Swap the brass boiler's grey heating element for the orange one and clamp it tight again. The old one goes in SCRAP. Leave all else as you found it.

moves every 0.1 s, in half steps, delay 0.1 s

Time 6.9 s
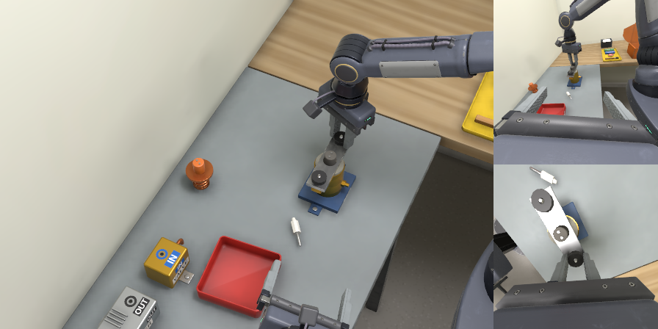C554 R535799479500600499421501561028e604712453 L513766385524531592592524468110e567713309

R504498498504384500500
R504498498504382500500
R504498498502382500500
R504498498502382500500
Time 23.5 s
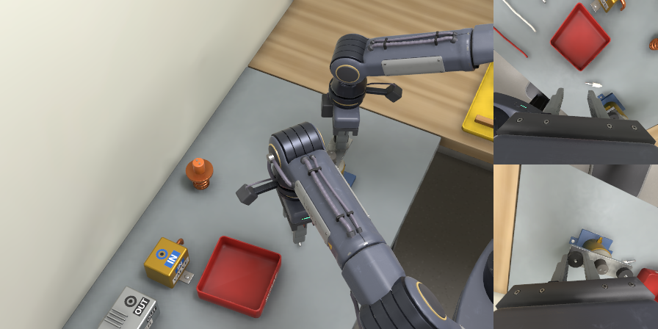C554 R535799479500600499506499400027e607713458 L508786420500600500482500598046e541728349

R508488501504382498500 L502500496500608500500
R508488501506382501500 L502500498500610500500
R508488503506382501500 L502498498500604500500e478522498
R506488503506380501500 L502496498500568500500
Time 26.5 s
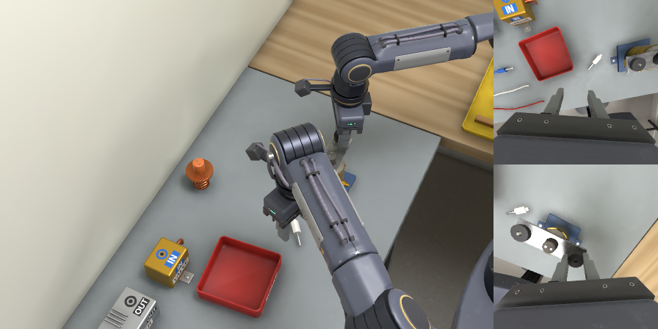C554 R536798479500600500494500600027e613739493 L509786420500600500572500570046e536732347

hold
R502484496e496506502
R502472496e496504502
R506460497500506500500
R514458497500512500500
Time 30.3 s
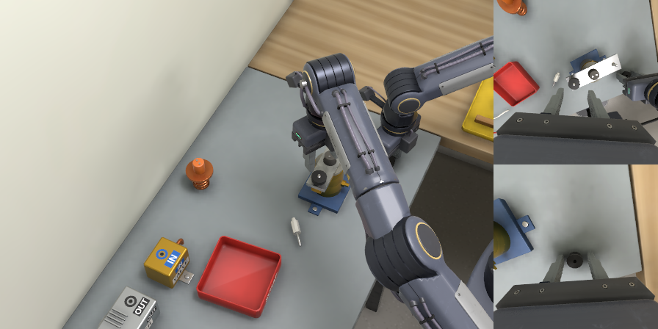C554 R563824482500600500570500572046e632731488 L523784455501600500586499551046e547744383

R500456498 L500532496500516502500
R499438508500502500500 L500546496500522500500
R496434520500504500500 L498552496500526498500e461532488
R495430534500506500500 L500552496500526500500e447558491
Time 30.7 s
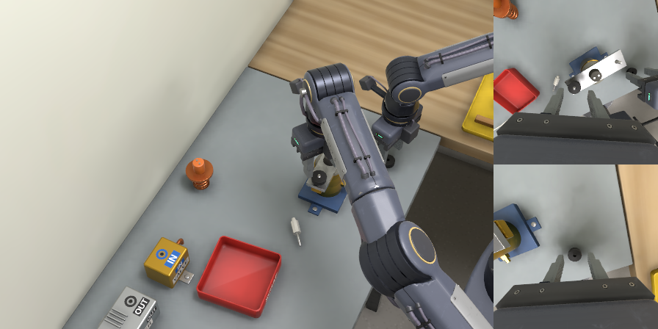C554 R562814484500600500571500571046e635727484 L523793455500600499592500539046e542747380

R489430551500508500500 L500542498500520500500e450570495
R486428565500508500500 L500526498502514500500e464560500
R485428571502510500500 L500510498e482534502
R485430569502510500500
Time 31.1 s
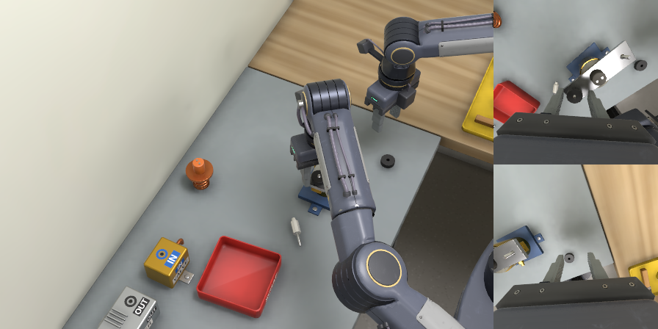C554 R560801495500600499574500567046e636726483 L522799455500600500596500529046e535757379

R485432567500510500500
R488440559500508500500
R492458541502506500500
R496474524502504500500
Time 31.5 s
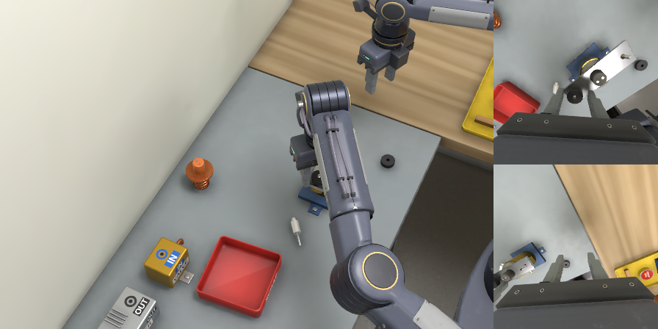C554 R557788508500600499578501562046e632728485 L522799455500600500596500529046e534758379

hold
hold
hold
L502500498500500500460
L502500498500500500460
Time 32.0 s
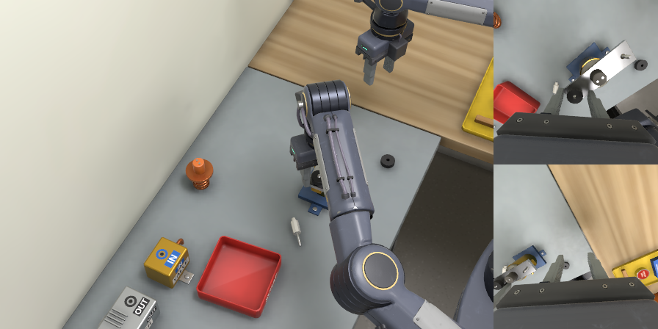C554 R556786510500600500579500561046e631729486 L522799455500600500596500529046e534758379

L502498496500500500460
hold
L502498496500500500467
hold
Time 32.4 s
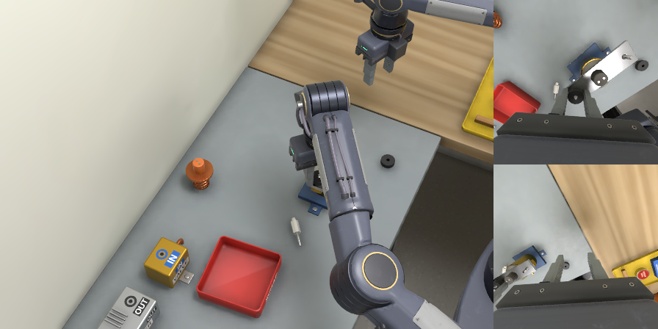C554 R556786511500600500579500561046e631729486 L522799455500600500596500529028e534758379

hold
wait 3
R502496498500542500500 L504498498500454500500
R502496498500584500500 L504498498500408500500
R500496498500606502500e491486487 L504498498500382500500
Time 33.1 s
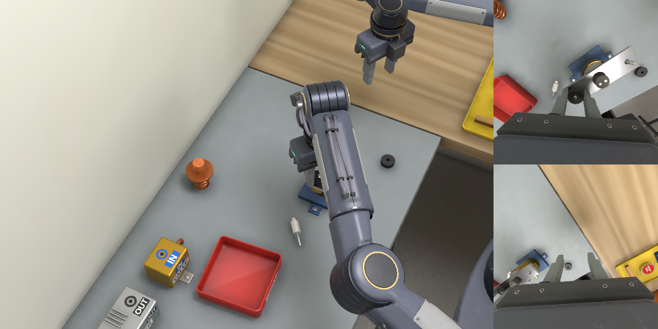C554 R556786511500600500593500537046e630727484 L522799455500600500583500556028e535757379

R500498496498606502500 L506498499500380500500
R502498498498604502500 L506498499500382500500e504498502
R502498498498606500500 L506498499500382500500
R502498498500606500500 L506498499500382500500
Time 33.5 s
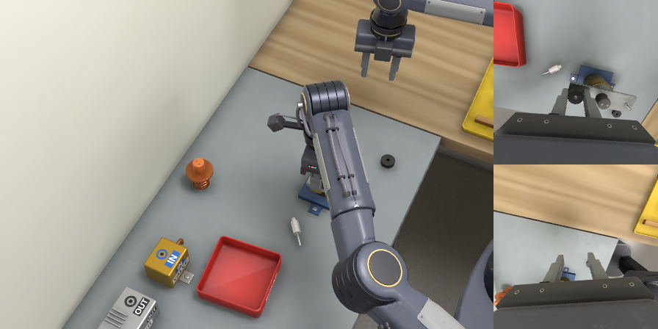C554 R556786511500600500596500472046e629725482 L522799455500600500524500597028e535756379

R502498496500606502500 L506498499500382500500
R502498496500606502500 L506498499500382500500e504498502
R502498498498606502500 L506498499500382500500
R500498498498604502500e492498497 L506498499500384500500
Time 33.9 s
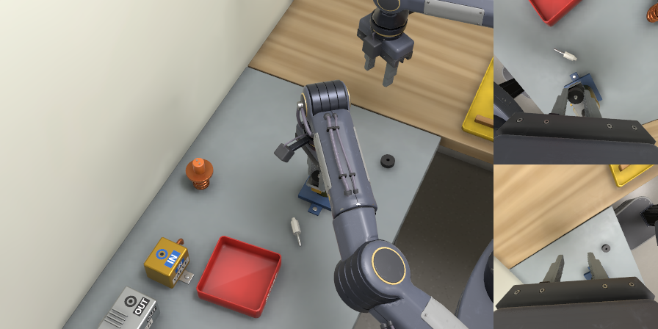C554 R556786510500600500541500409046e627721477 L522799455500600500435500576028e536754379

R502498498498604500500 L506498501502384500500
R502498498500608500500 L506498501502380500500
R502496498500606502500 L506498501502382500500e504496502
R502498496500604502500 L504498500502382500500
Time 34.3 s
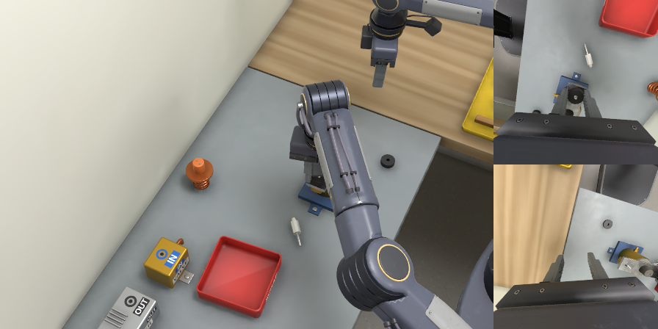C554 R556786511500600500469500405046e626720475 L522799455500600500400500504028e537752379

R502498496498606502500 L504498500500380500500
R502498498498606502500 L504498500500382500500
R502498498498606502500 L504498500502382500500e502494500
R502498498500606500500 L504498500500380502500
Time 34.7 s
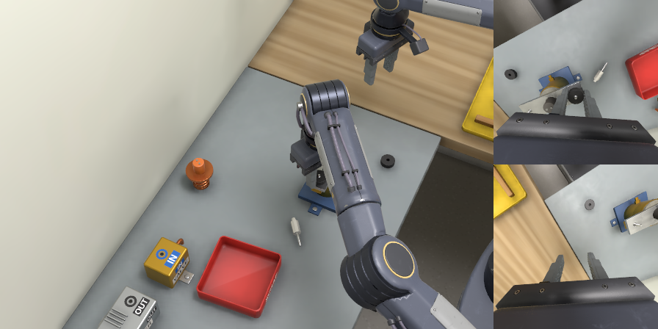C554 R556786510500600500417500445046e626719474 L522799455500600500423500436028e538751379

R500498498500598500500e496500500 L504498500500380502500
R500498498500564502500 L504498500500382500500
L504498500500380500500
R502498496500504500500 L504500498500382502500
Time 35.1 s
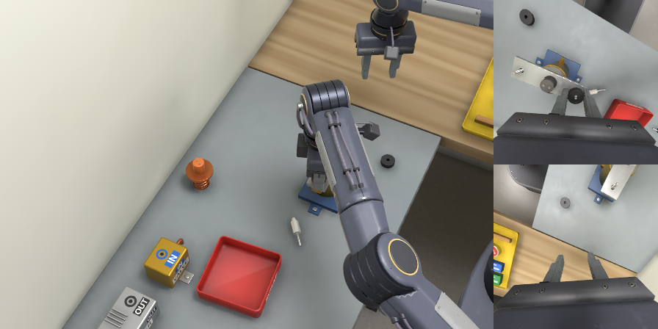C554 R556786511500600500400500498046e625718473 L522799455500600500507500400028e540749379

L504500498500380502500e506494503
L504500498500384500500
L504500498500382500500
L504500498500380500500
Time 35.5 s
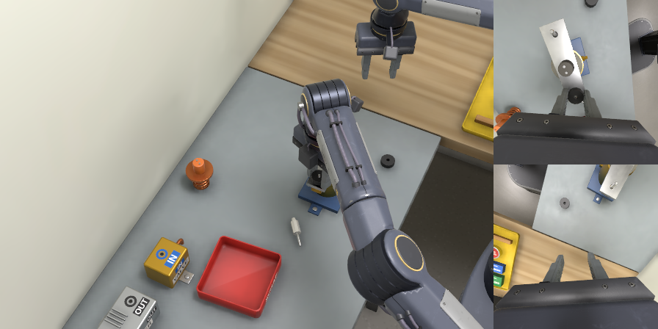C554 R556786510500600500400500498046e625718473 L522799455500600500579500438028e541747379

L504500498502386500500e506494503
L504500498502418500500
L504500498500450500500
L504500498500468500500
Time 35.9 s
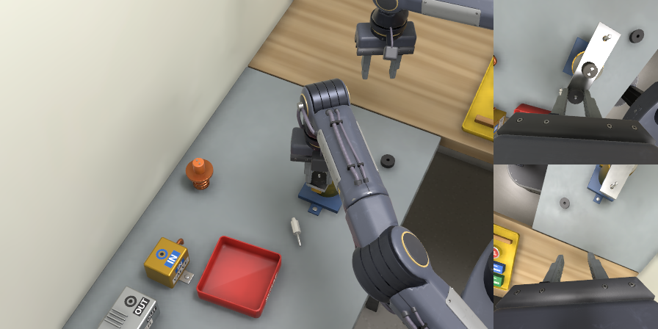C554 R556786510500600500400500498046e625718473 L522799455500600500600500494028e542746379

L504500498500474500500
L504500498500474500500
L506502499500474500500e518484506
L506502499500474500500e541466512
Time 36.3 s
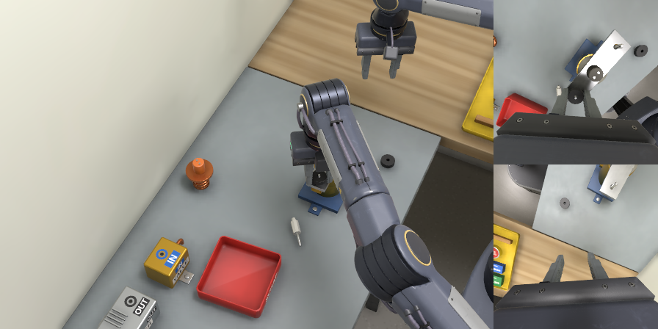C554 R556786510500600500400500498046e625718473 L522799455500600500599500513028e544744380

L506502497500474500500e560460522
L506500499500476500510e560470524
L504500498500486500500
hold
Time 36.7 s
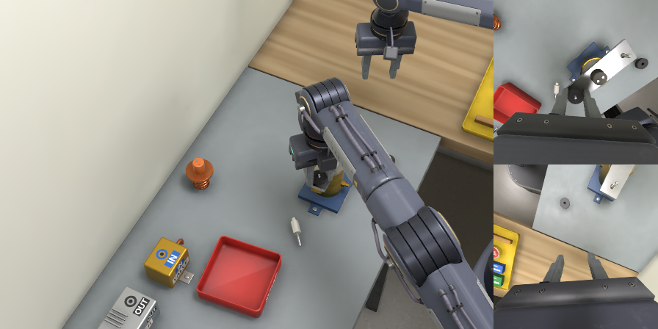C554 R556786511500600500400500498046e625718473 L522799455501600500596499528038e554738383

hold
hold
hold
R499498492494502499510 L502498496500546502500
R495500485488506501500 L502498496500592500500
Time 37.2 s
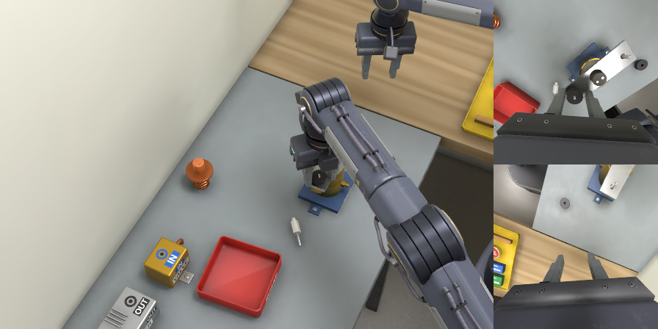C554 R556786510500600499400500499046e625718473 L522799455500600500599500517038e554738383

R488504477482512500500 L500498498500614500500
R485506470476516502500 L500498498500616500500
R481506464470516503500 L502498498500616500500
R482504462468518503500 L502498496500616500500
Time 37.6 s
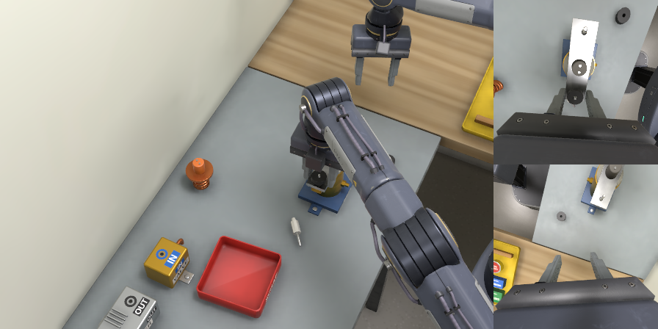C554 R553787505498598482400500509056e622721477 L522799455500600499580500440038e551739382

R478504462467518505500 L502500496500620500500
R478504462467518505500 L500498498500618500500
R479504464467518507500 L500498498500616498500
R480504462467518507500 L502498498500618498500
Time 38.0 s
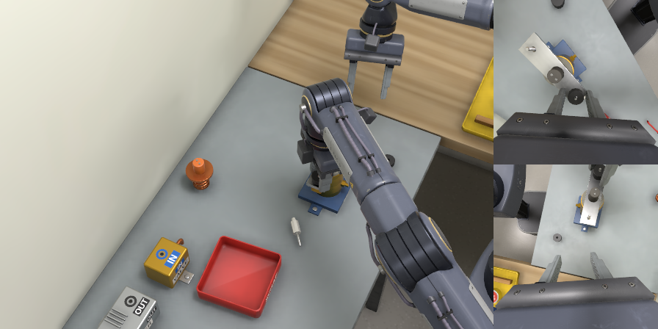C554 R548789497491591460402500522056e620724481 L522799455500600500508500400038e549740381

R479504464469518509500 L502500496500616500500
R477502464469518509500 L502500496500618500500e482514496
R475502463469518511500 L500498496500620500500
R475502465471518511500e510518519 L500498498500616500500
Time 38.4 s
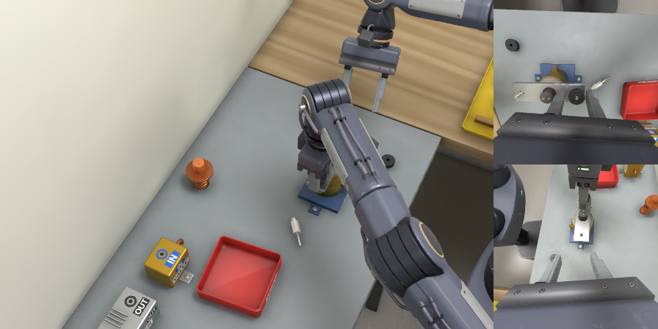C554 R543790490479580443406500534056e621726484 L522799455500600500432500427038e546742380

R477502466471518513500 L500498498500618500500
R479500470473518513500 L502498498500616500500
R484500474479514510500 L502498496502618500500
R490500483485508507500 L502500496502620500500
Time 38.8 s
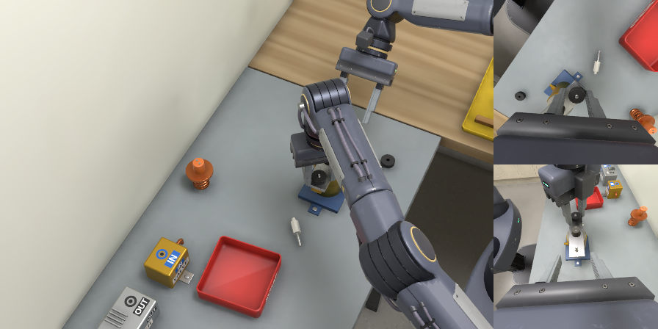C554 R538790485466566433411500545056e624729486 L522799455500600500400500502038e544744379

R495498489 L500498498500618500500
L502500498500618500500
L502498498500616500500e488516501
L502498496500618502500
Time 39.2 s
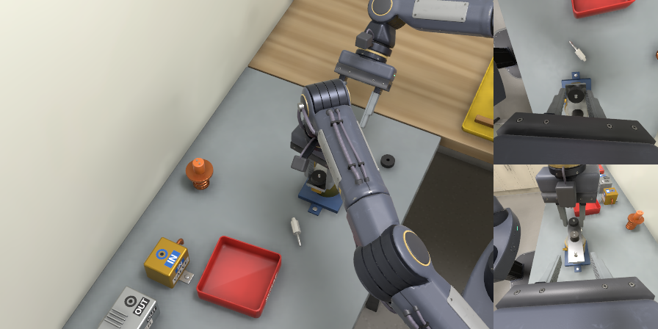C554 R538790484464563431411500546056e624729487 L522799455501600500427500569038e543745379

L500498496500616502500
L502500498500618500500
L502498498500618500500
L502498498500618500500
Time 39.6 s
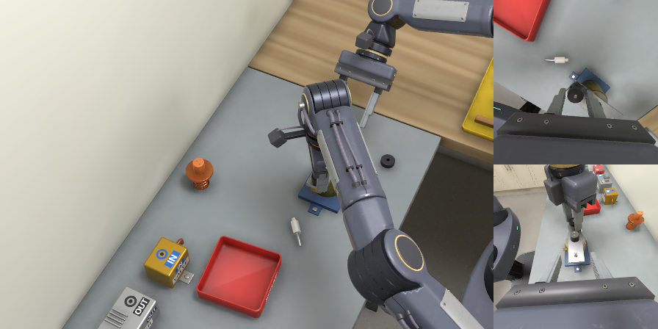C554 R538790484464563431411500546056e624729487 L522799455500600500513500599038e540748379

L500498496500618500500e490516501
L500500496500612500500
L500500496500582500500
L502498498500550500500
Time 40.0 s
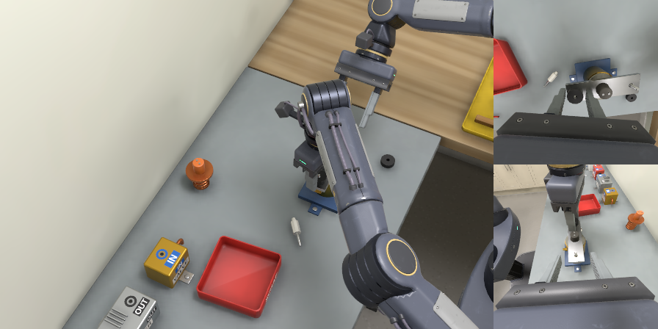C554 R538790484464563431411500546056e624729487 L522799455500600500576500565038e539750378

R502498498 L502498498500530500500
L502498498500526500500
L502498496500526500500
L500498496500526500500
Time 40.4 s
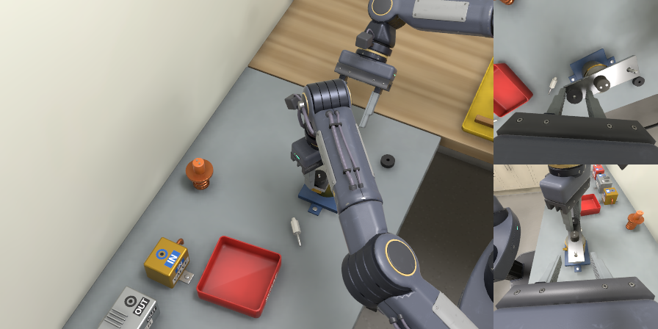C554 R538790484464563431411500546056e624729487 L522799455500600499588500548038e538750379

L500498498502524500500
L504500498500526500500e490524503
L504500498500524500500e475552508
L498500496500514500500e477548506
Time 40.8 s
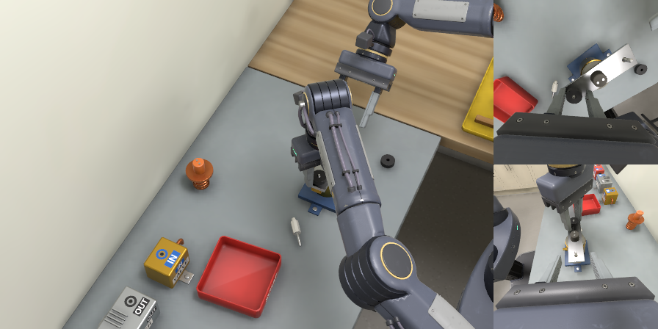C554 R538790484464563431411500546056e624729486 L523799455500600500595500531038e536755379

hold
hold
L504498498500500500461
hold
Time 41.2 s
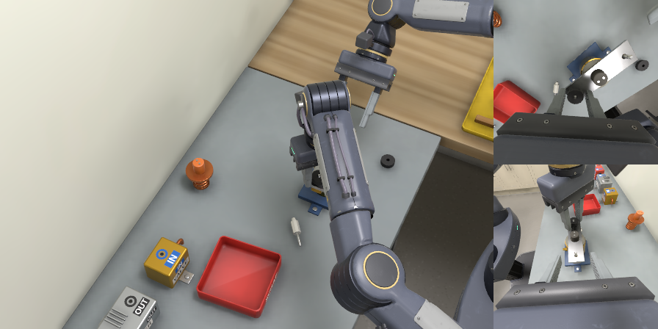C554 R538790484464563431411500546056e624729487 L522799455500600500596500529038e535757379

L502498498
hold
hold
hold
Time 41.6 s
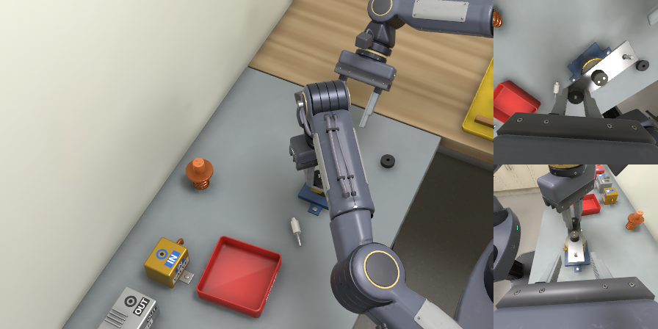C554 R538790484464563431411500546056e624729487 L522799455500600500596500529028e535757379

L504498498502496498500
L504498498502460498500
L504498498500414500500
L504498498500390500500e504498502
L504498498502382500500
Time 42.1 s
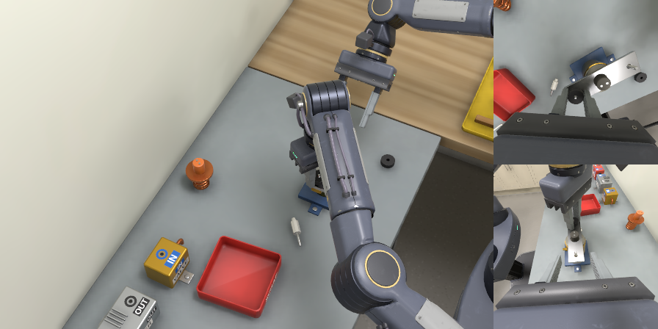C554 R538790484464563431411500546056e624729486 L522799455500600500577500564028e535756379

L504498498502382500500
L504498498502382500500e504496502
L504498498502382500500
L504498498502382500500
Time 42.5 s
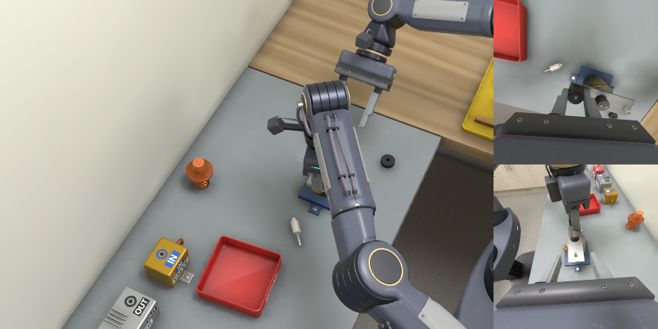C554 R538790484464563431411500546056e624729486 L522799455500600500505500600028e536755379

L504498498502382500500
L504498498502380500500e502496502
L504498498502380500500
L504498500502382500500
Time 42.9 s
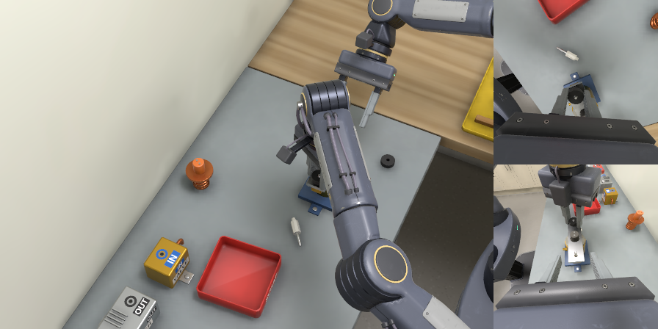C554 R538790484464563431411500546056e624729486 L522799455500600499429500571028e536754379

L504498500502382500500
L504498500502382500500e502496500
L504498500502380502500
L504498498500384502500
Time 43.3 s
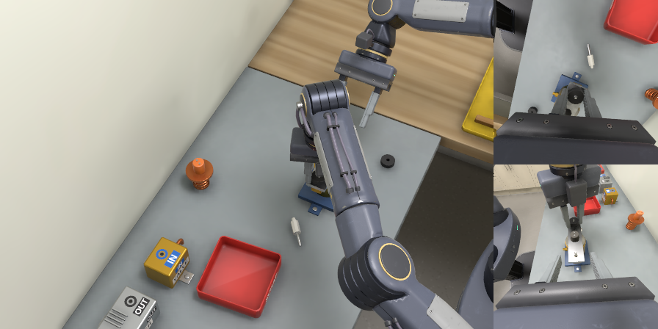C554 R538790484464563431411500546056e624729486 L522799455501600500400501495028e537752379

L504498498500380502500
L504498498500380502500e506494503
L504498498500380502500
L504498498500380502500
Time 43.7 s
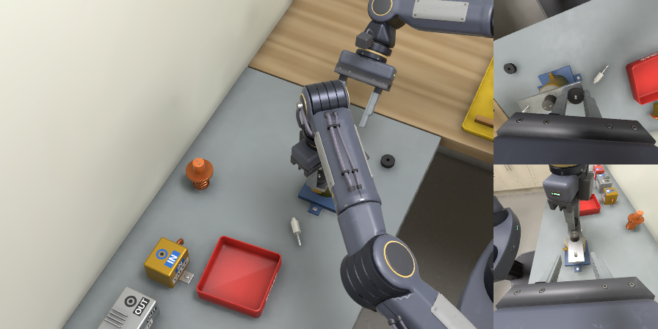C554 R538790484464563431411500546056e624729486 L522799455500600500437500423028e538750378

L504498498500380500500
L504498498500384500500e508496505
L504498498500382500500
L504500498500380500500
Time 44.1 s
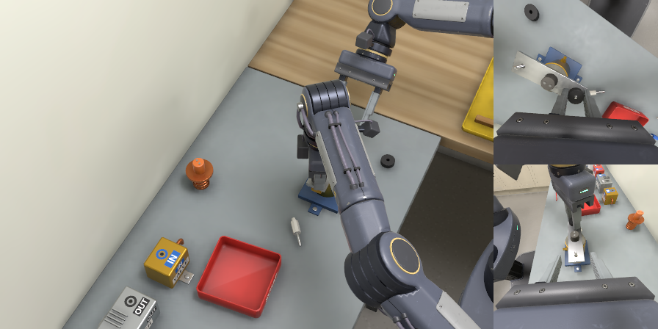C554 R538790484464563431411500546056e624729486 L522799455500600500515500401028e540748378

L504500498500380500500
L504500498500382500500e506496505
L504500498500382500500
L504500498500384500500
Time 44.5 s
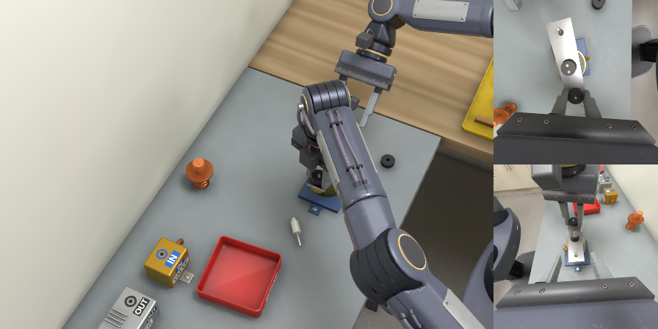C554 R538790484464563431411500546056e624729486 L522799455500600500584500446028e541746379

L504500498500414500500
L504500498500448500500
L504500498500468500500
L504500498500474500500
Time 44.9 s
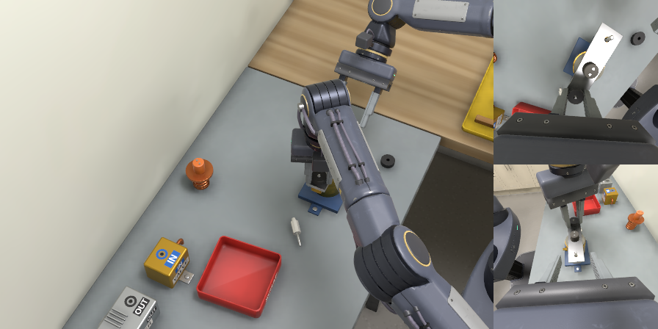C554 R538790484464563431411500546056e624729486 L522799455500600500600500496028e543745379

L504500498500474500500
L506500499500472500500e511492507
L506502499500474500500e537474516
L506502499500474500500e558464524
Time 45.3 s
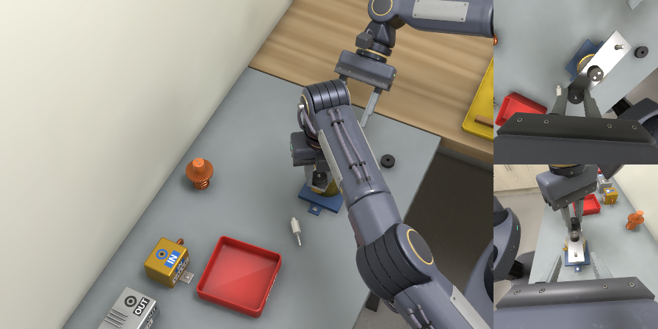C554 R538790484464563431411500546056e624729486 L522799455500600500599500515028e546742380

L506500499500476500510e560470526
L504500498500484500500
hold
hold
